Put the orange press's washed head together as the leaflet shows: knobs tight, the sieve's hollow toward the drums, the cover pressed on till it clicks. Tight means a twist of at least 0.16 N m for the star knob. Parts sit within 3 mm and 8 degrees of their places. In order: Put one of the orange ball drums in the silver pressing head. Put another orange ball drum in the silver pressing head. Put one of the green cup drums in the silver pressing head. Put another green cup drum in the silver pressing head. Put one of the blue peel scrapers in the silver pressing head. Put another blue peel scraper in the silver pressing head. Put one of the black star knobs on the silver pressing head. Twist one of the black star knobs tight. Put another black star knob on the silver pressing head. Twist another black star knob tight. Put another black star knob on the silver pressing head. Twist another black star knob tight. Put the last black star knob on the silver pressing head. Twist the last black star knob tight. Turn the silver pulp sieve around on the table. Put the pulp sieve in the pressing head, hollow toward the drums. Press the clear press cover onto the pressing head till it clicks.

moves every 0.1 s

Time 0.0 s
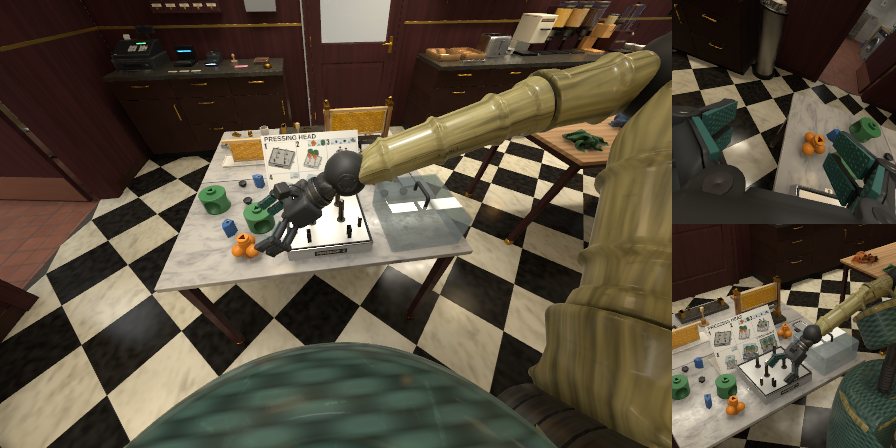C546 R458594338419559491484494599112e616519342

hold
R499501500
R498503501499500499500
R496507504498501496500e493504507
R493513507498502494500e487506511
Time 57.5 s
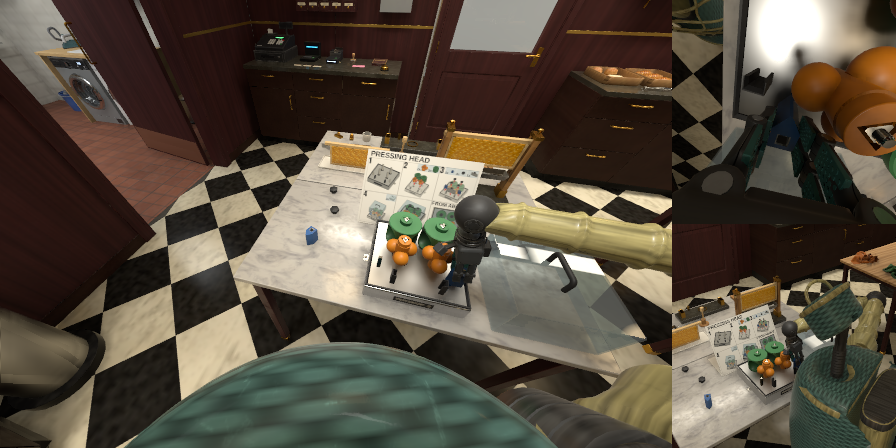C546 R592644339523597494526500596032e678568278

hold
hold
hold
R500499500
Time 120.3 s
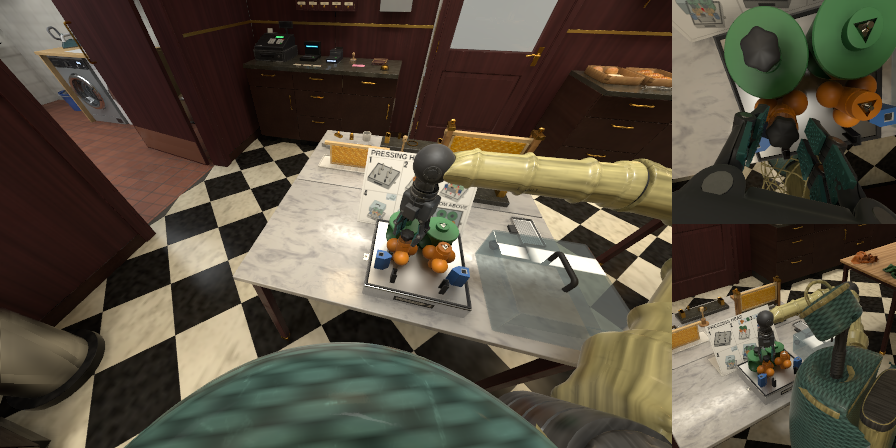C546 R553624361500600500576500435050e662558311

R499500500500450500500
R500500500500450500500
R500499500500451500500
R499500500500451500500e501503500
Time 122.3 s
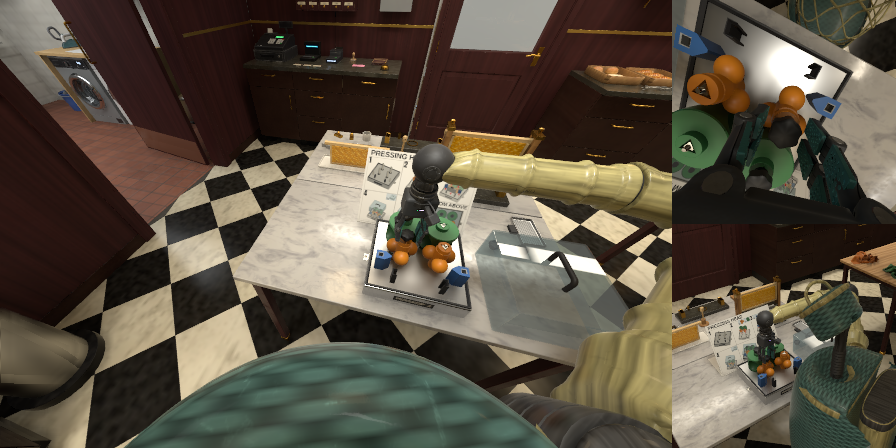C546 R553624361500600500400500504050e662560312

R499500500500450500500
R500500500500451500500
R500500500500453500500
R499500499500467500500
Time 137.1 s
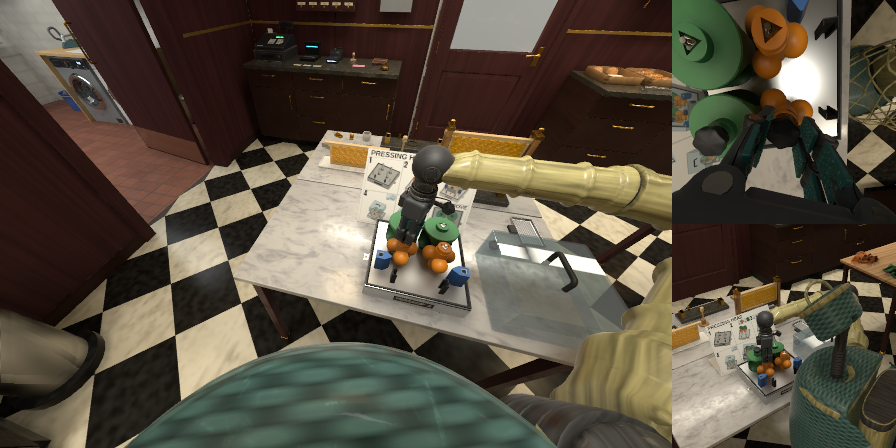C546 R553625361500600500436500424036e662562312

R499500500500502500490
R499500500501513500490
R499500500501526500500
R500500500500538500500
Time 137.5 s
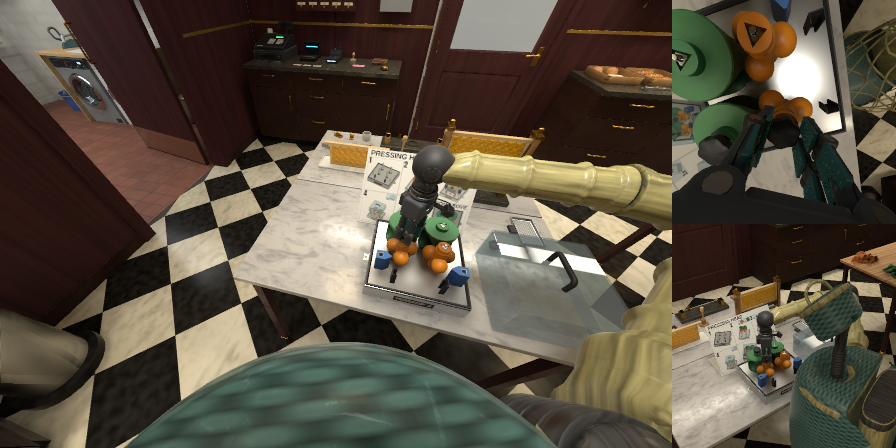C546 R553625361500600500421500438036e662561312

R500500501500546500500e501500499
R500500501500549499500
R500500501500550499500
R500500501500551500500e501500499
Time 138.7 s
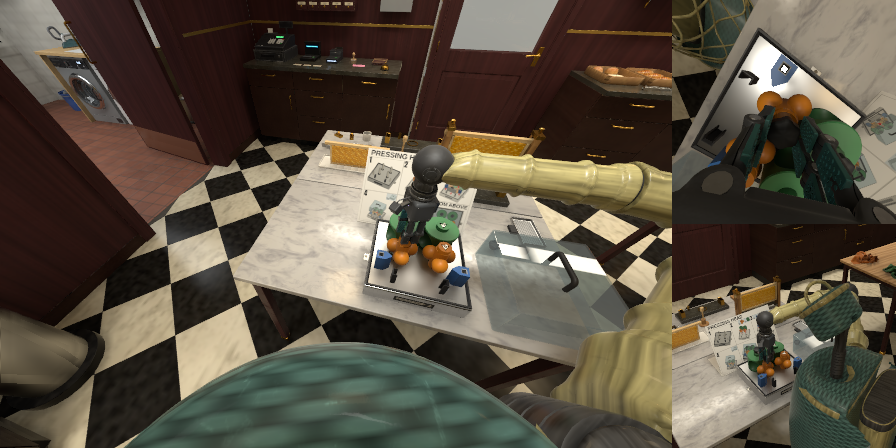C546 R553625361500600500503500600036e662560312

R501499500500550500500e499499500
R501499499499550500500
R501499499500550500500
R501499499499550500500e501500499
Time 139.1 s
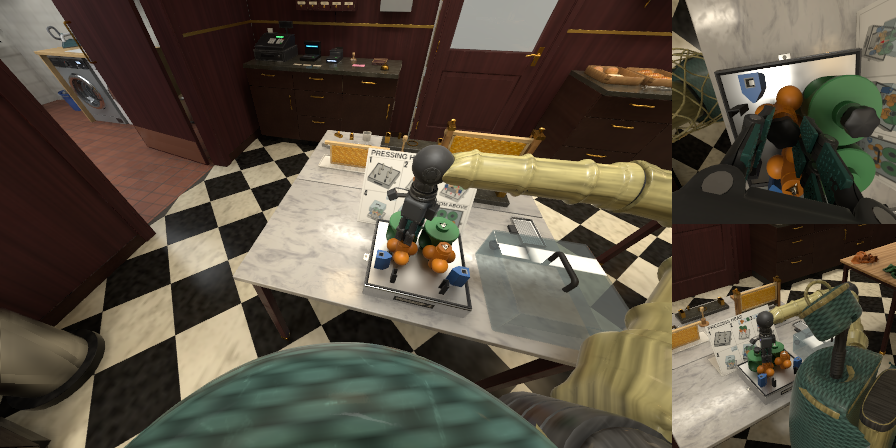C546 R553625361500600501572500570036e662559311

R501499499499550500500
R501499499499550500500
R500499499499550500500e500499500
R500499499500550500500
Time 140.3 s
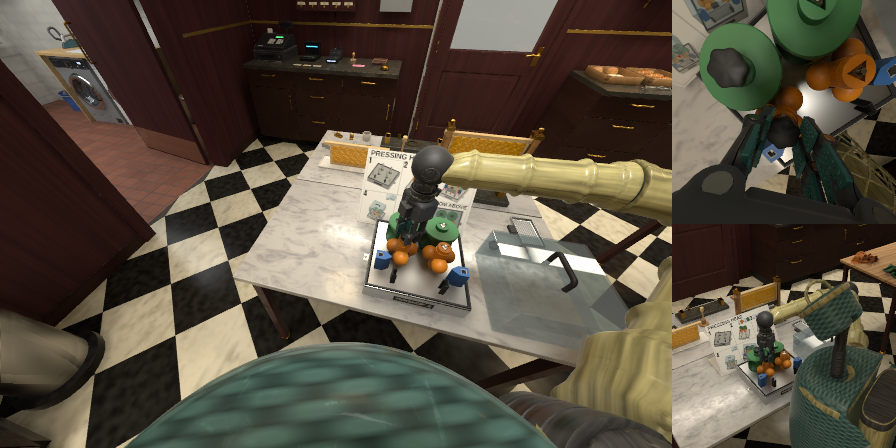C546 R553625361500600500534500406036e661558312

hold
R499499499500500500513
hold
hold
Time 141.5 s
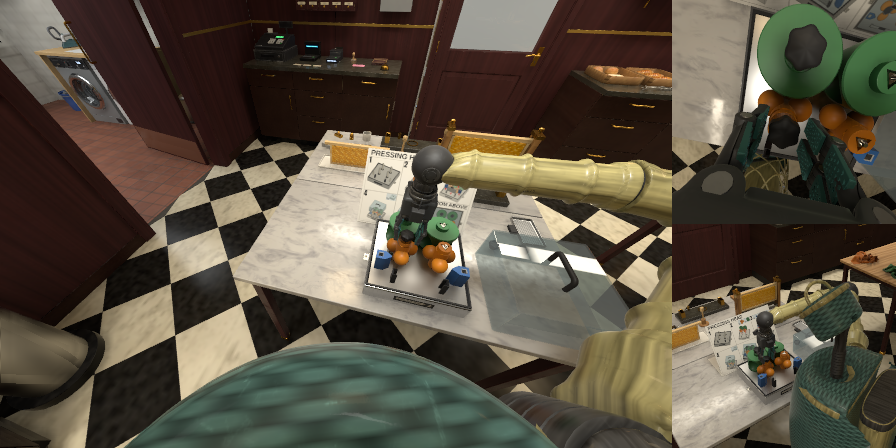C546 R553625361500600500597500477049e662559312

R500499500500450500500
R499500499500450500500e500502500
R499500500500451500500
R500500500500451500500
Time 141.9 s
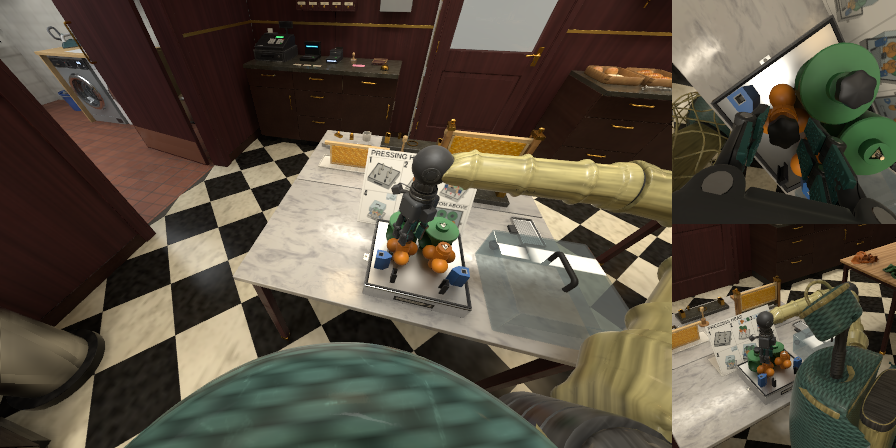C546 R553625361500600500586500550049e662559312

R500499500500451500500e500503500
R499500499500451500500
R499500500500451500500
R500500500500450500500
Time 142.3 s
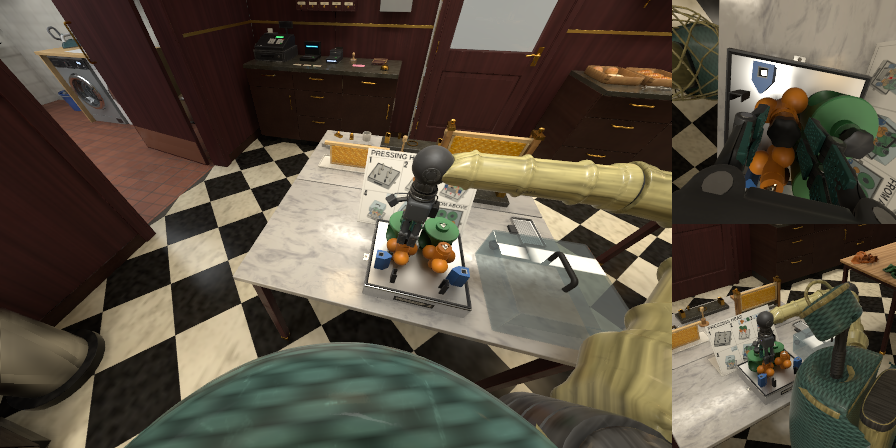C546 R553625361500600500528500596049e662559312

R500499500500450500500e500503500
R499499500500450500500
R499500500500451500500
R500500500500451500500e500502500
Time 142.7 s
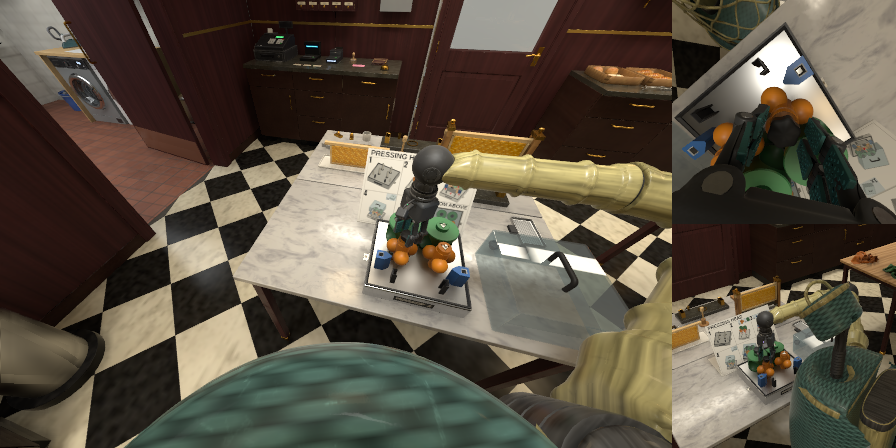C546 R553625361500600500454500589049e662560312

R500500499500451499500
R500500499500451500500
R499499500500450500500e499502501
R499500500500450500500
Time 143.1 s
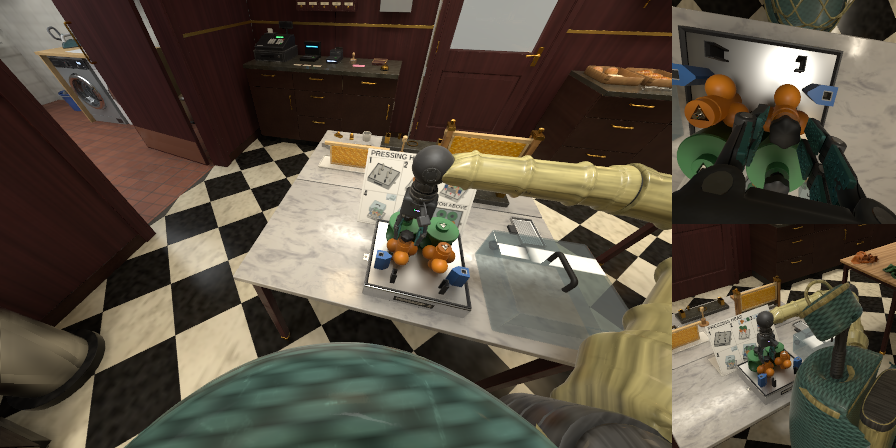C546 R553625361500600500405500532049e662561312

R499500500500451500500
R499499500500451500500
R499499500500451500500e501503500
R500500500500450500500
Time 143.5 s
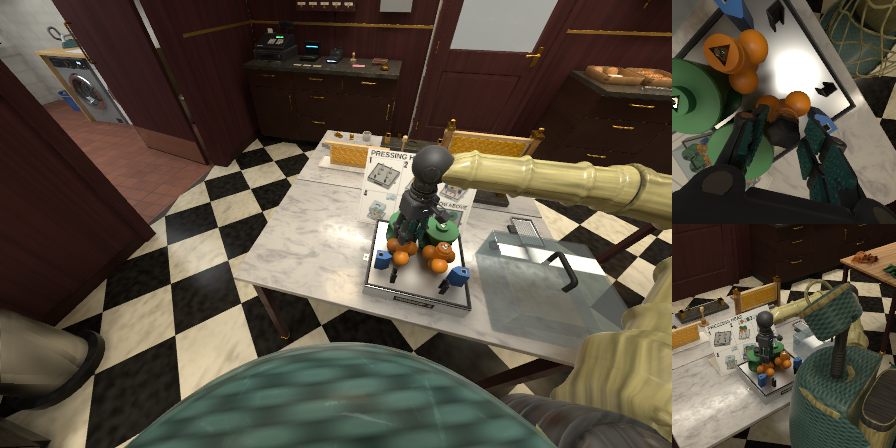C546 R553625361500600500409500458049e662561312

R500500500500453500500
R499500500500466500500
R499500499500483500460
R499499499500494500460
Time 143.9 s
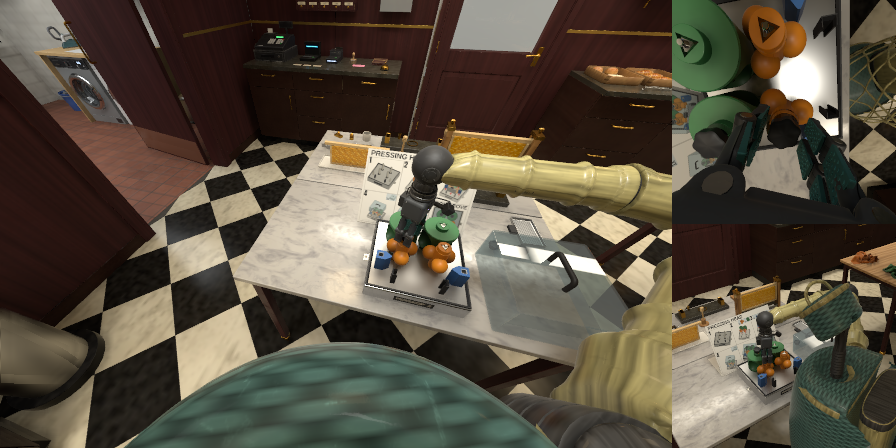C546 R553625361500600500435500424044e662561312

R500499500500498500460
R500500500500500500464
R499500500501502500500
R499500500501513500500
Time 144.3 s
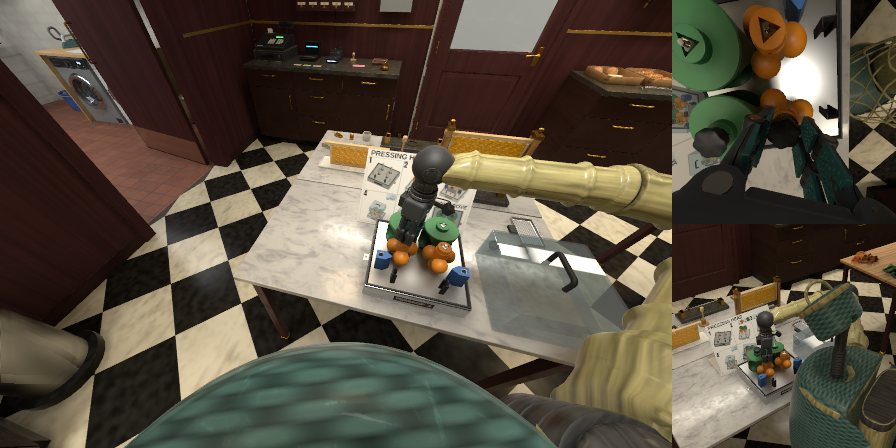C546 R553625361500600500432500426036e662561312

R499500500500526500500e501504500
R500500500500538500500
R500500500500546500500
R500500500500550499500
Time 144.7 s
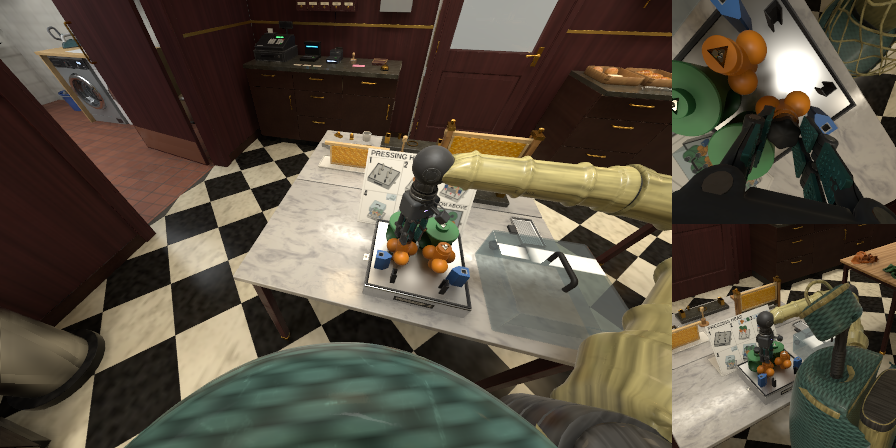C546 R553625361500600500402500478035e662561312

R500500500500551500500
R500500500500552500500e501501499
R500500500500551499500
R500500500500551500500
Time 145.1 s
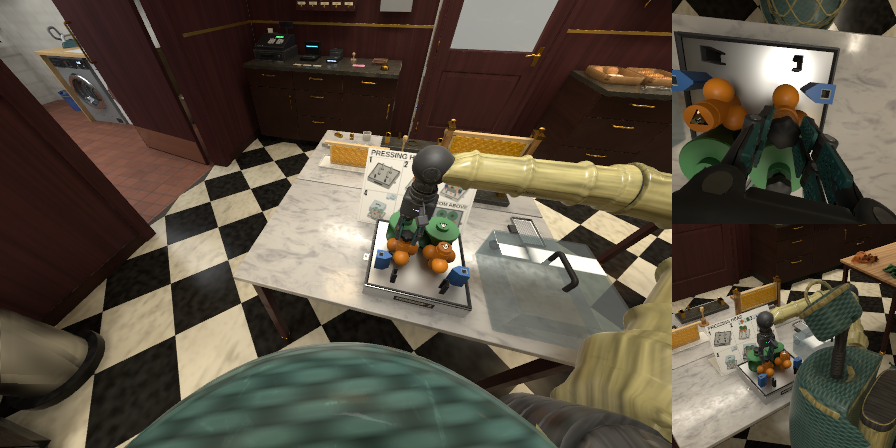C546 R553625361500600500415500553035e662560312

R500499500500550500500e500500500
R500499500500551499500
R501499500500551500500
R501499500500551500500
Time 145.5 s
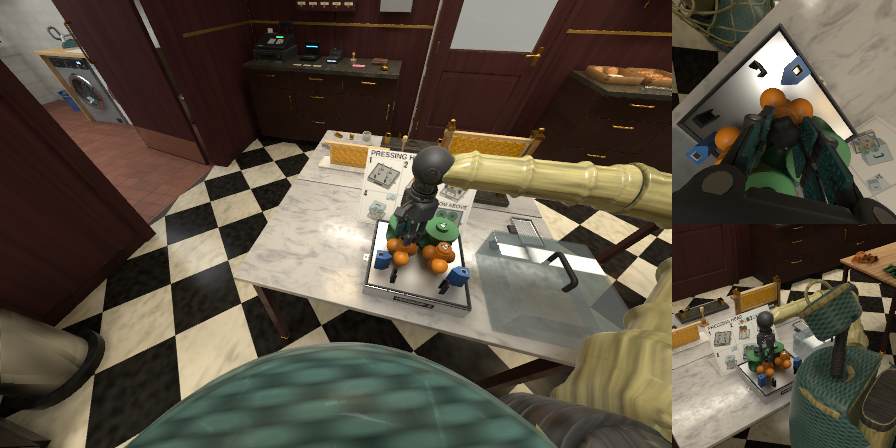C546 R553625361499600500478500597035e662560311

R501499500500551499500e499499501
R501499500500551499500
R501499500500550500500
R501499500500551500500e499499500
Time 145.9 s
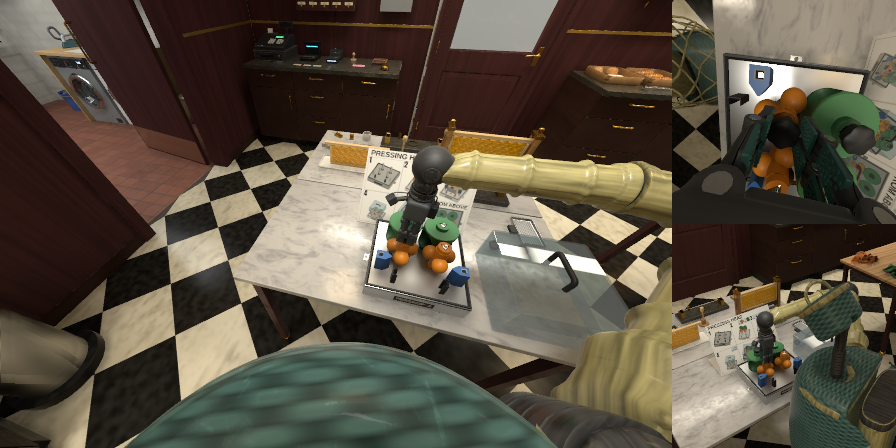C546 R553625361500600501553500585035e662559312

R501499500499551500500
R501499499499550500500e501500499
R501499499499551500500
R501499499499551500500
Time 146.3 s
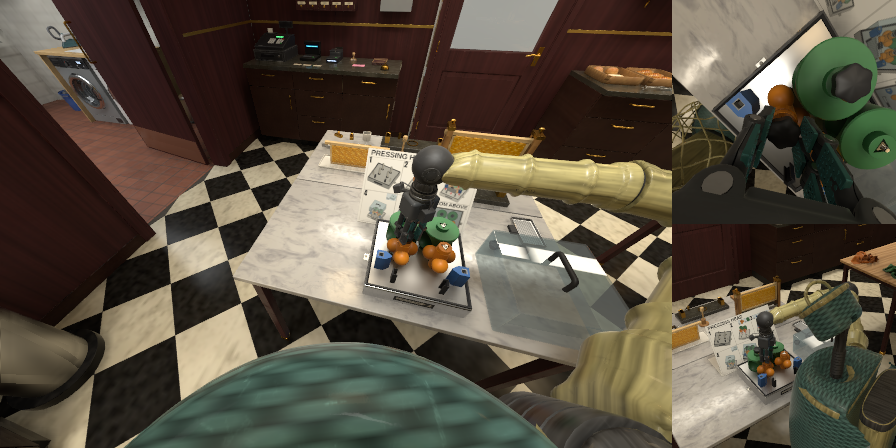C546 R553625361500600500597500524035e662559312

R500499499500551500500e500500500
R500499499500551500500
R500499499500548500500
R500499499500544500500
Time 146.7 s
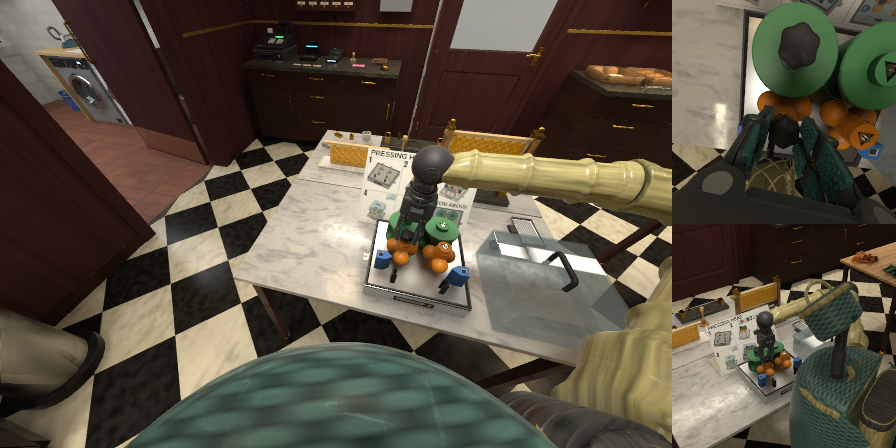C546 R553625361500600500589500454036e662558312

R500499500500529500500
hold
hold
R500499500500502500519
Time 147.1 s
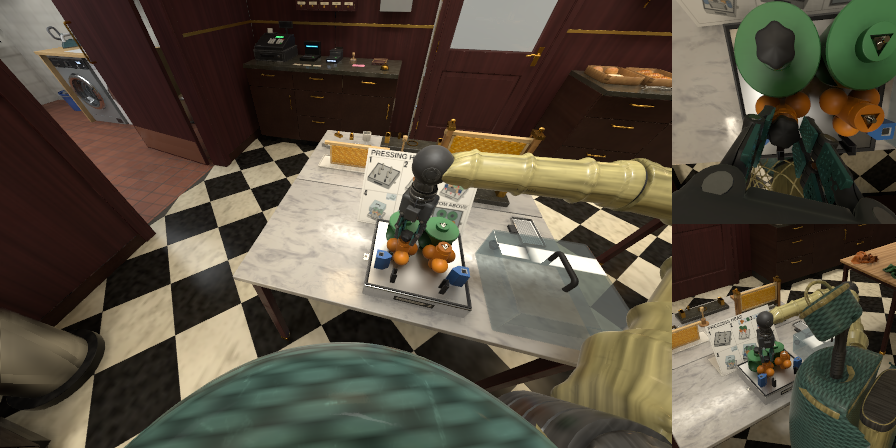C546 R553625361500600500580500440036e662557312

Re502504499
hold
hold
R499499499
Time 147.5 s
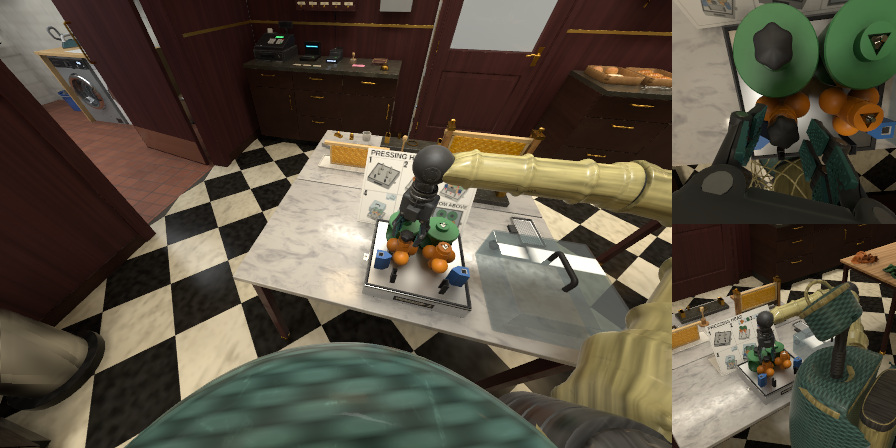C546 R553625361500600500579500438055e662559311

R499489499
R500476500500500500505
R500466500
R499462499
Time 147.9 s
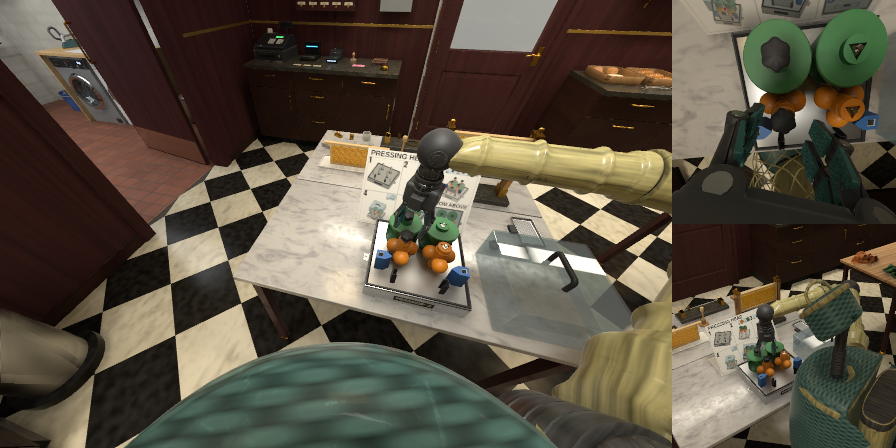C546 R553614361499600500579501438060e662555310

R499468500
R499477500
R500487500
hold
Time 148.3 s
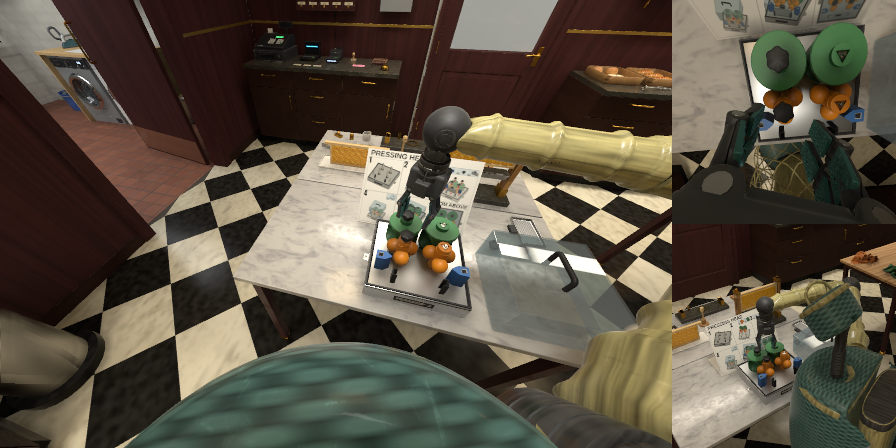C546 R553605361499600500579501438060e662551310

hold
R499500500
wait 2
B500500497
B500500486
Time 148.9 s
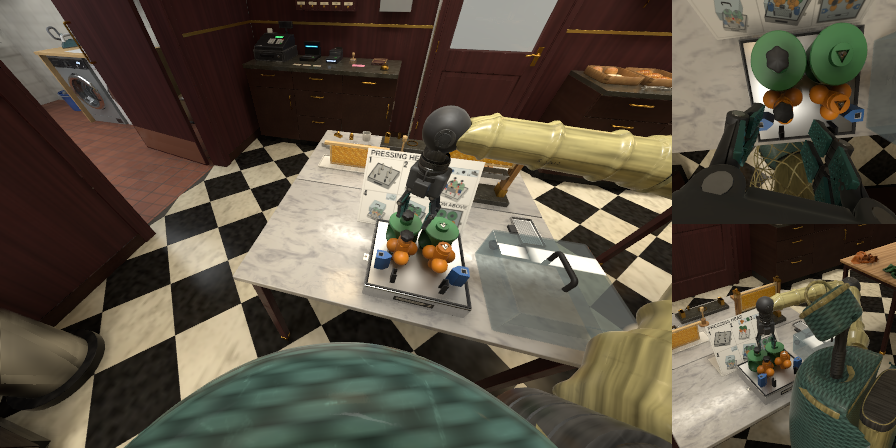C546 R553605361500600500579500438060e662551310

B500500470
R501499499 B500500456
R502499498 B500500445
B500500437
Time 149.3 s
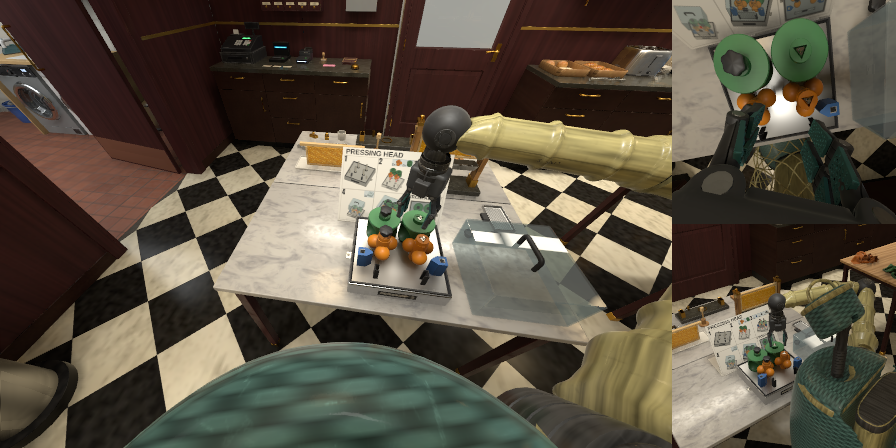C546 R553605361500600500579500438060e662551310

B500500432
B500500434
B500500440
R499500500 B500500450
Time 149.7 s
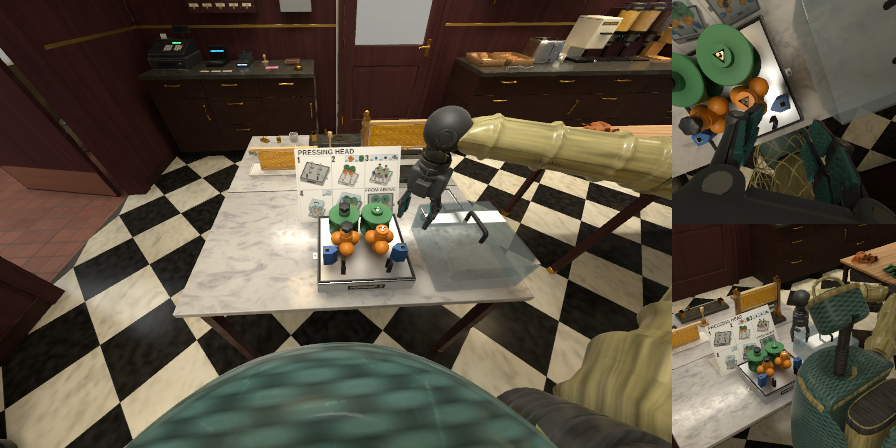C546 R553605361499600500579501438060e662551310

R498500501500500499500 B500500462
B500500479
hold
R497500501
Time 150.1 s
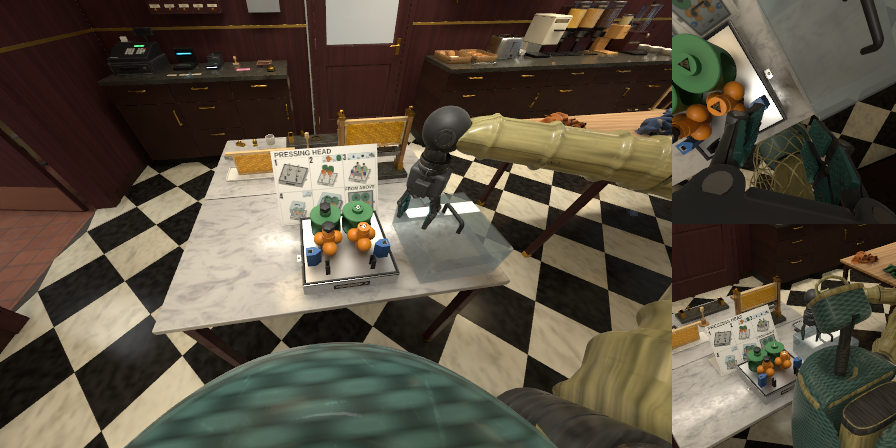C546 R553605361500600500579500438060e661551310

R498500500
hold
hold
hold
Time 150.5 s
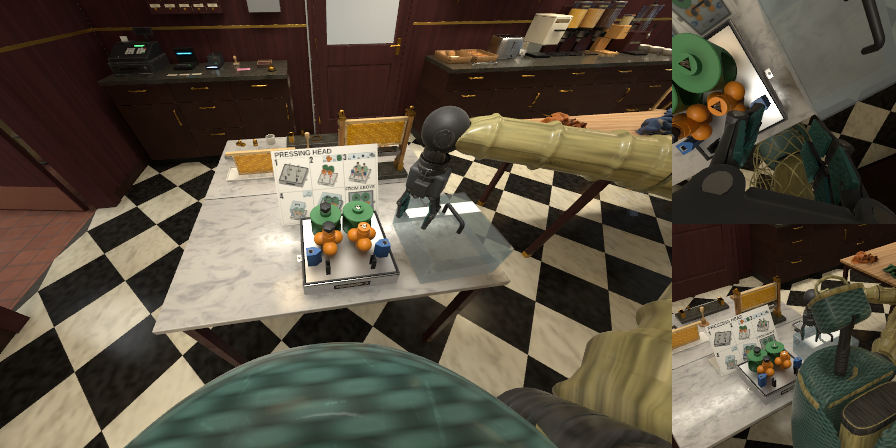C546 R553605361500600500579500438060e661551310

R502494509500497500522
R505488520501493499500
R509492534502490499500
R513499546502487498500
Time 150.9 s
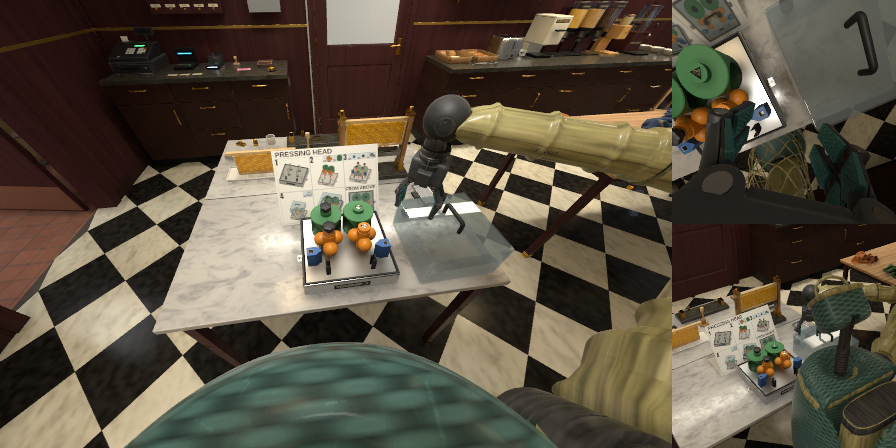C546 R556602370501600502584500446082e660550312

R515504552502486498500
R515507553502486498500e492506514
R514509552502487498500
R514510552503487498500
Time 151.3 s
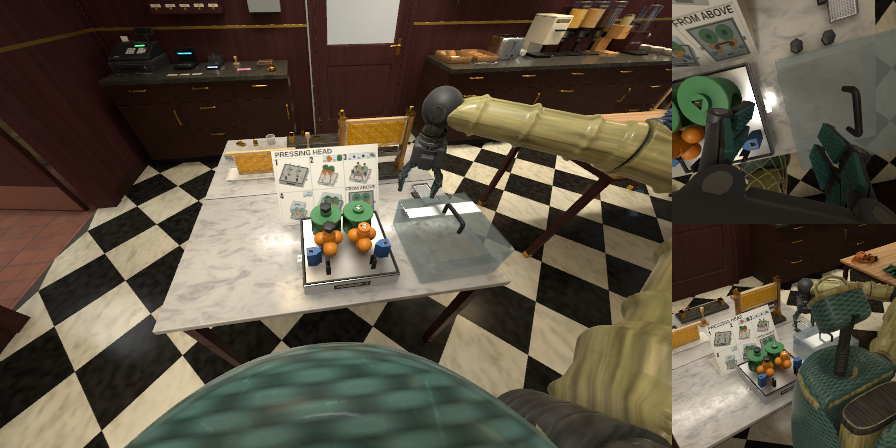C546 R562605392503600503594499465082e656551318

R514510552503487498500
R514512551503487498500
R514516549502487498500
R513521545502488497500e487509517
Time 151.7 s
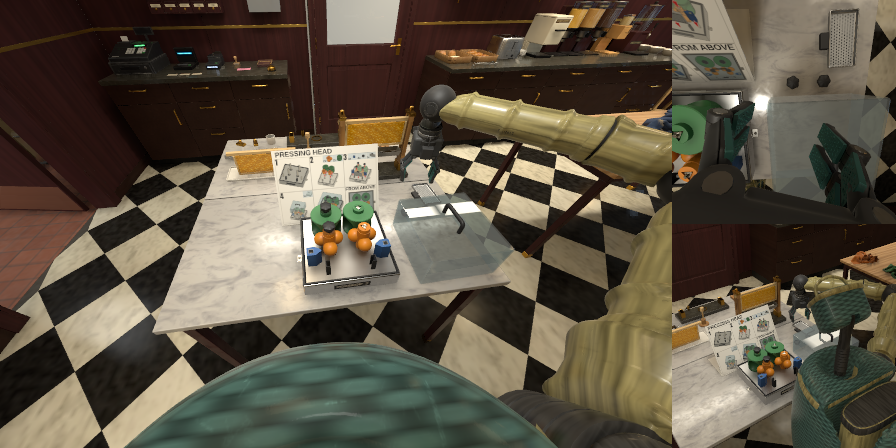C546 R569610415504600506599497484082e650551325

R511529539503490498500
R509534533503492498500
R506538525502494498500
R504542518501495499500
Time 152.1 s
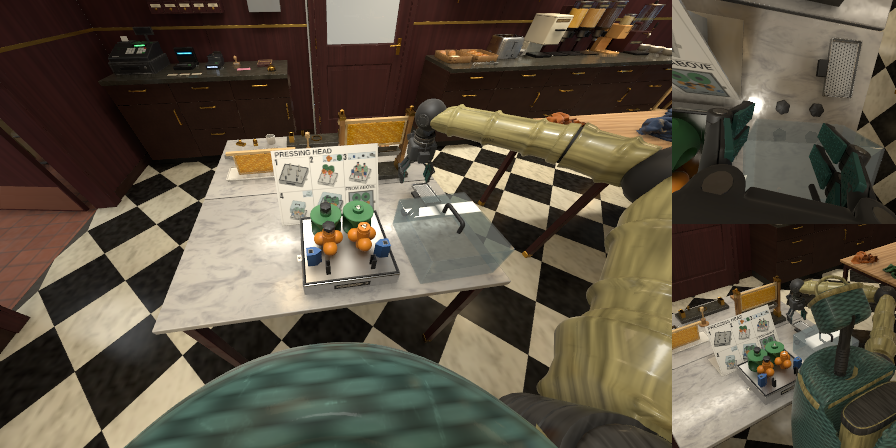C546 R574624430506599508600494497082e645556332

R503543512501496500500
R502544507e497519506
R500543502e499518503
R499541500e499515502
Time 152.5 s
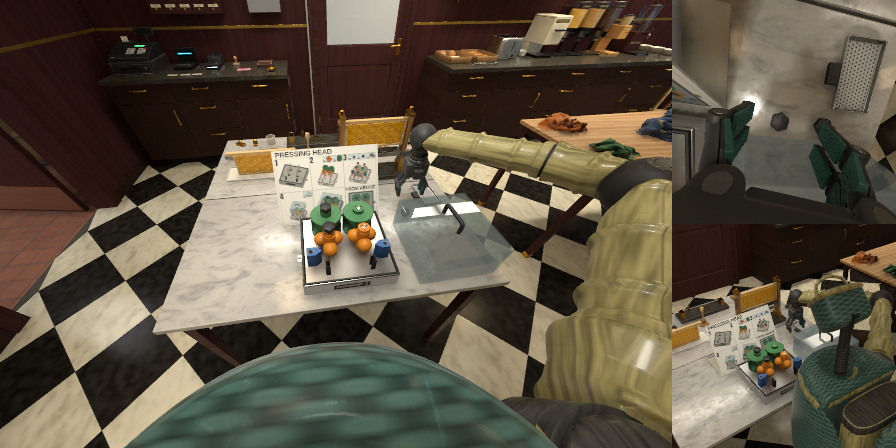C546 R575644433506599509600494501082e643564335

R499534499e499514502
R499523499501500500500e499511502
R500513499
hold
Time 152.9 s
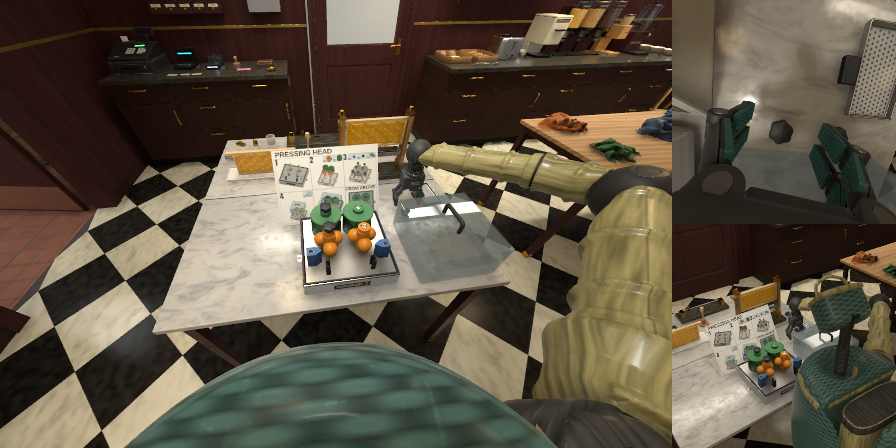C546 R575655433506599510600494501082e642569336

hold
hold
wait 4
R500499499
hold
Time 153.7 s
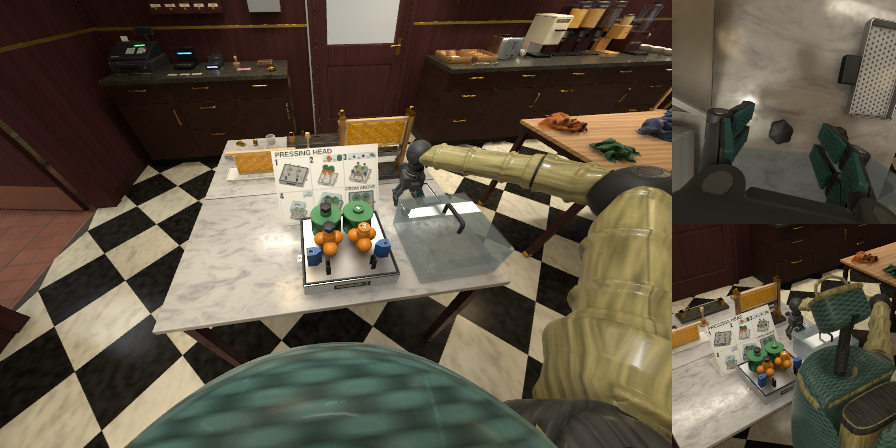C546 R575655433506599510600494501082e643569336

hold
hold
R500503498493500501477
R500507496485500502500
R500511496482499502500
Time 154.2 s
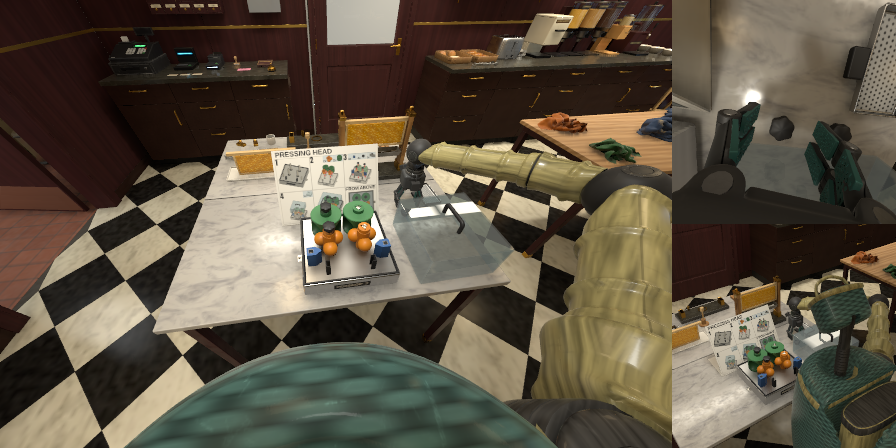C546 R575656432504600499600496501061e640569338

R501512495482499503500
R501515494486500503500
R501517495490500501500
R499515497494500500500
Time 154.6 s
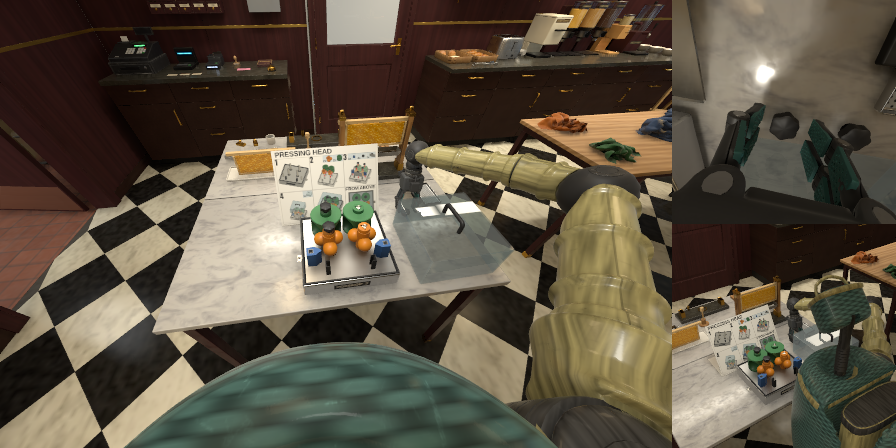C546 R576663430501597477600500502059e633574344

R499511498
R499505498
hold
hold
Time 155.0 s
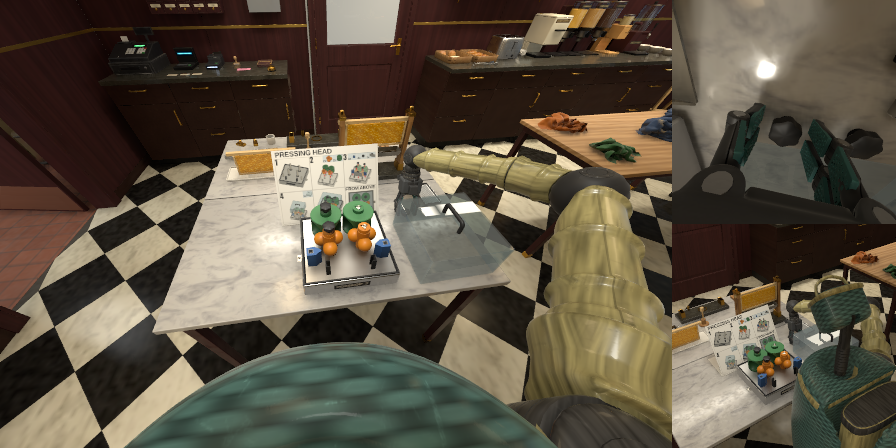C546 R576666429501597475600500502059e632575345

hold
R500500500500500500460
R500500500500500500460
R499500499500500500460
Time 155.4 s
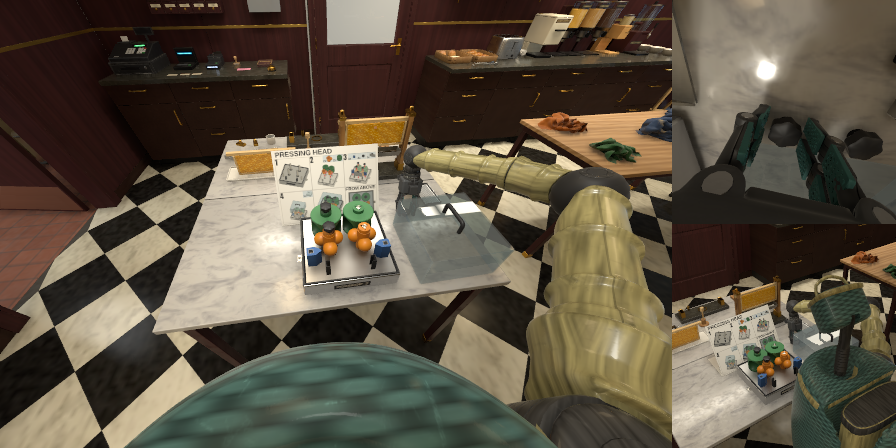C546 R576666429501597475600500502036e632575345

R500499499500500500464
R500499500
hold
R499491500
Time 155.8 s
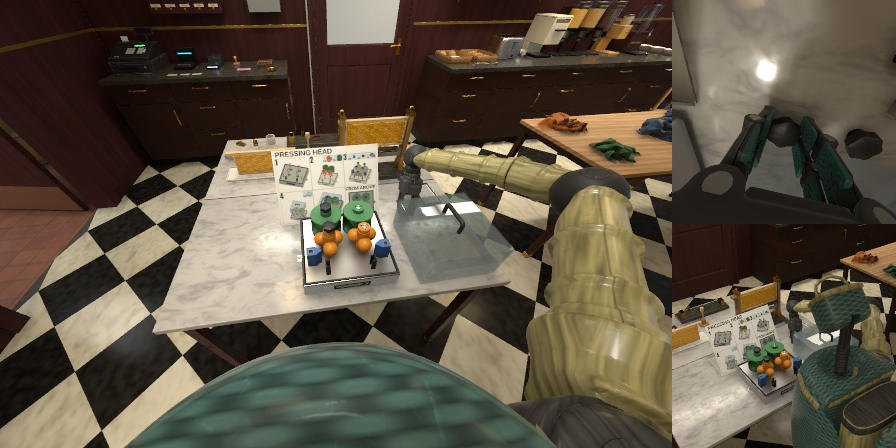C546 R576666429501597475600500502035e632575345

R499476499
R499459499
R500448499e505481496
R499442500500497501500e506481494
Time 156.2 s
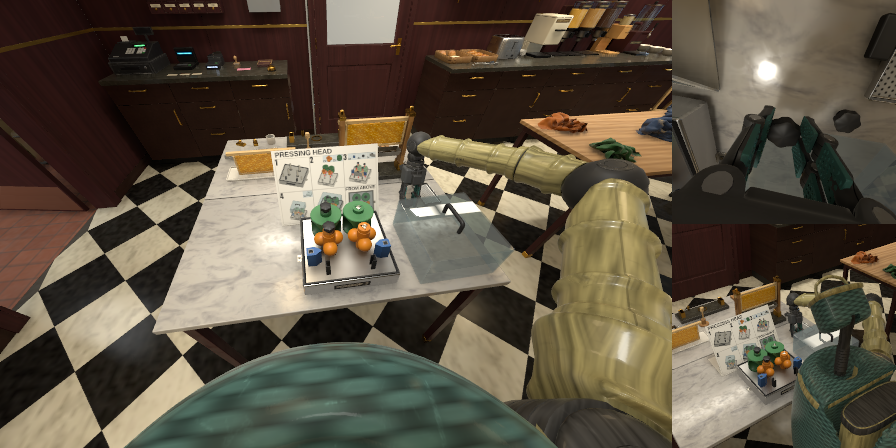C546 R576650429500597476600500502035e635568343

R496443498501493502500
R491453495501485504500
R486468492502474507500
R483482490503468508500
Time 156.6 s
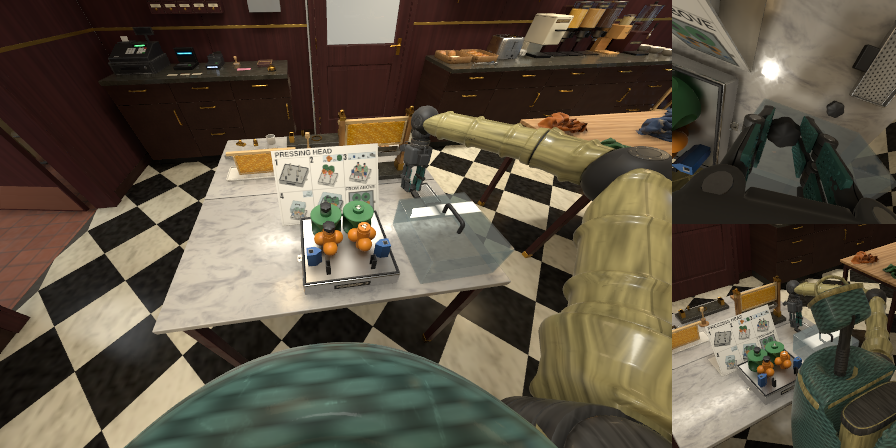C546 R572630427499598479596506526035e637561340

R483491490503466509500
R483495490503466509500
R483496490504466508500e506505495
R482497490505466507500e505505496
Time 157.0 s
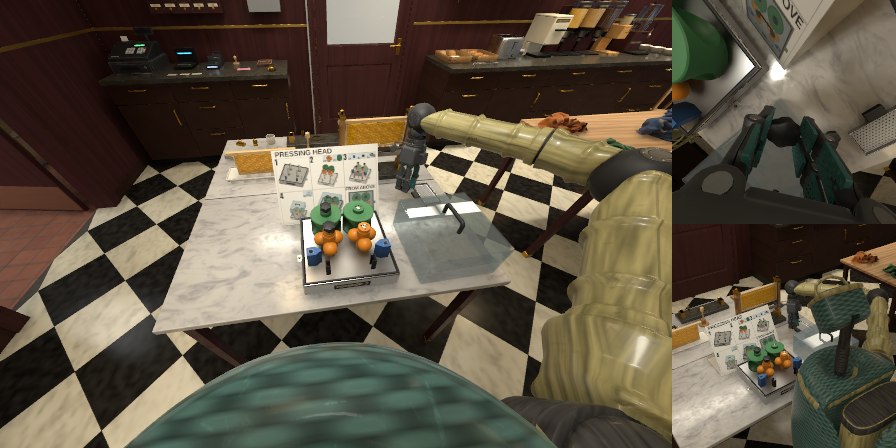C546 R565627423497599483569514571035e639561338

R483497490505466507500e504504497
R483497490504466507500e504505497
R483497490505467507500
R483497489505466506500
